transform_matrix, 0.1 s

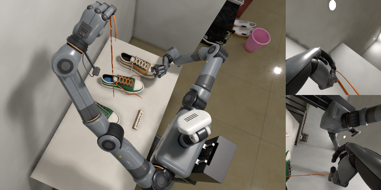R 371 -339 224, 63 78 -7, -65 57 51, 4, tips 17 32 108, 25 60 109, 6 44 75, -13 40 67. L 511 -123 887, 4 -95 -30, 16 30 -94, 0, tips 17 -40 108, 24 -51 110, 6 -45 64, -14 -43 56. Base. Camera 238 274 1452, 8 -35 -93, -86 -50 11
right matrix: -0.433 -0.648 0.627 0.371 0.273 0.569 0.776 -0.339 -0.859 0.507 -0.069 0.224; gripper: 0.004; thumb: 0.017 0.032 0.108; index: 0.025 0.060 0.109; middle: 0.006 0.044 0.075; ring: -0.013 0.040 0.067
left matrix: -0.986 0.164 0.037 0.511 0.014 0.301 -0.953 -0.123 -0.167 -0.939 -0.299 0.887; gripper: 0.000; thumb: 0.017 -0.040 0.108; index: 0.024 -0.051 0.110; middle: 0.006 -0.045 0.064; ring: -0.014 -0.043 0.056
base: 0.000 0.000 0.000

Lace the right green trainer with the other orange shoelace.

right matrix: -0.433 -0.648 0.627 0.371 0.273 0.569 0.776 -0.338 -0.859 0.507 -0.070 0.224; index: 0.025 0.061 0.109; ring: -0.013 0.041 0.066
left matrix: -0.986 0.159 0.054 0.515 -0.003 0.304 -0.953 -0.123 -0.167 -0.939 -0.300 0.883; thumb: 0.018 -0.047 0.105; index: 0.023 -0.043 0.105; middle: 0.006 -0.045 0.063; ring: -0.013 -0.043 0.056
